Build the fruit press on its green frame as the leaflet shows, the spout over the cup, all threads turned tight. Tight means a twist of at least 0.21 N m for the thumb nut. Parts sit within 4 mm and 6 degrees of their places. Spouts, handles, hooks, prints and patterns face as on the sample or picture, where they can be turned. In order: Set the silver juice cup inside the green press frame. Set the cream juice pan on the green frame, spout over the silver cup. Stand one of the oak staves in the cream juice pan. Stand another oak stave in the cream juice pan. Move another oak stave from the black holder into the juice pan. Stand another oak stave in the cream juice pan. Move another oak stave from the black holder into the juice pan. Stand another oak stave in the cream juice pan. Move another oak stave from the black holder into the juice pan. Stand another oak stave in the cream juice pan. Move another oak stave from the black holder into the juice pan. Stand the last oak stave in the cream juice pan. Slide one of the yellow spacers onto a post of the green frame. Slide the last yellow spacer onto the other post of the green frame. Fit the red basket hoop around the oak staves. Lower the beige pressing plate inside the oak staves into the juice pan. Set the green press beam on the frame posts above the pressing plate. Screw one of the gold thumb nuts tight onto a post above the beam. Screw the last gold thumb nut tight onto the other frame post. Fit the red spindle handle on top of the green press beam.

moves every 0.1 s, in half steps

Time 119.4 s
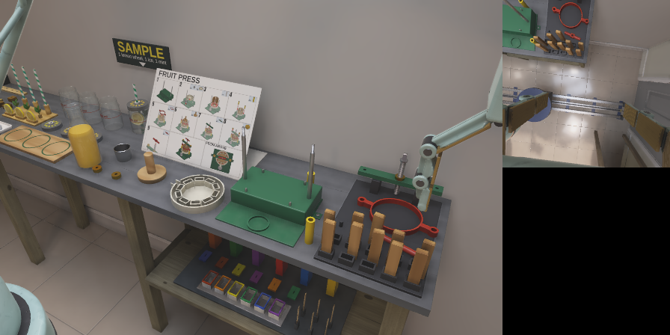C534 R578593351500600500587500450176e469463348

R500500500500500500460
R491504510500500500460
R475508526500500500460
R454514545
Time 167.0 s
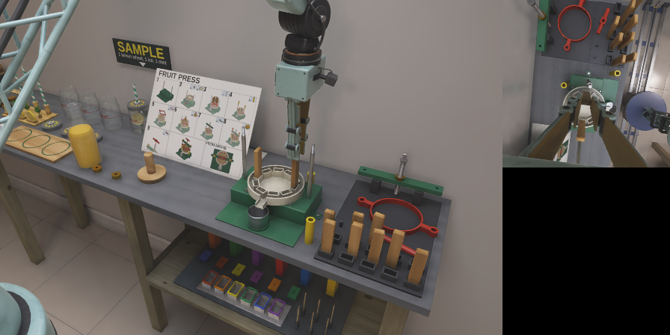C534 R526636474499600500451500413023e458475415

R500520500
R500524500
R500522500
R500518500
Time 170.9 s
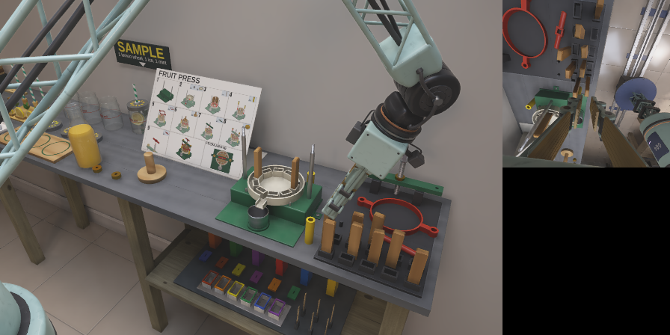C534 R543644425468593519450500413022e489484382

R501548501
R499552501
R499542499
R500528500
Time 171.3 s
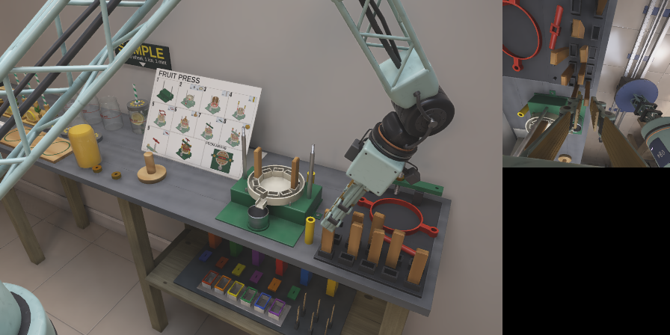C534 R543654425467593518451500413021e494490384

hold
R500504500
hold
R500500500500500500487
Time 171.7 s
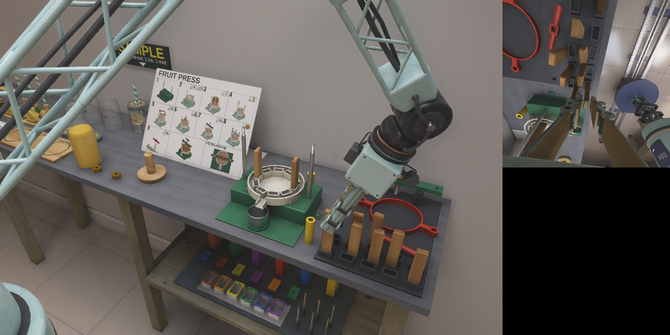C534 R543655425467593518451500413021e494491384

hold
hold
hold
hold
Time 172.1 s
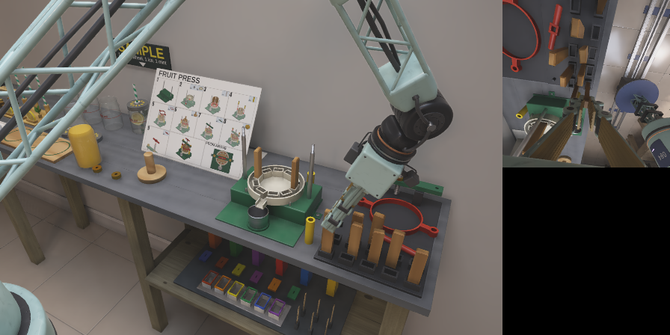C534 R543655425467593518451500413011e494491384

hold
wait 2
R500478500
R499452501
R492424503
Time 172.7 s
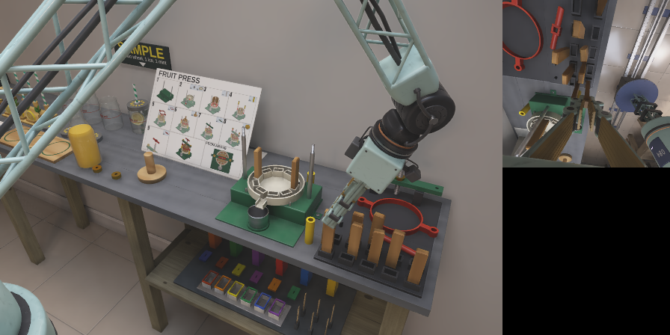C534 R543650425467593519451500413011e492488383

R482412511500498500500
R465412525500496500500
R447424538499494501500
R434448553499490501500
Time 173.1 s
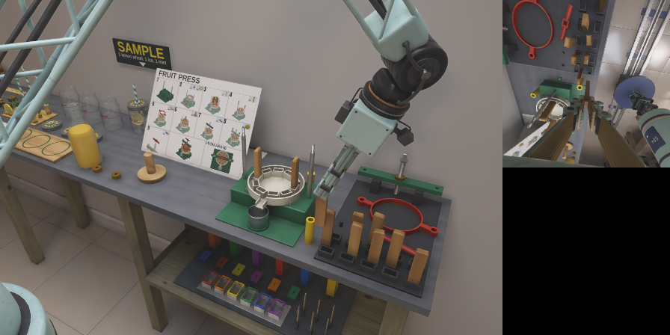C534 R535632430468593518453500412011e479476383

R427470566500488503500
R429490579500486503500
R437500586500486503500
R446506591502488504500
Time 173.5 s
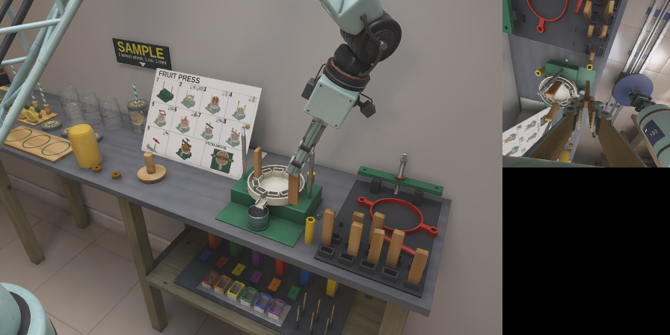C534 R521628446467593514462500408011e470472393

R456508597502488504500
R469506604503488503500
R482506607503488503500
R496506606503488503500
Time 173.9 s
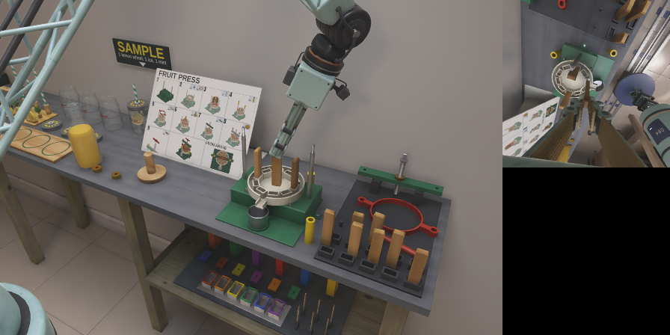C534 R513629468464593510471499404011e468477407

R506508607503488500500
R514506601503490500500
R521508594504492501500
R519518565504494501500
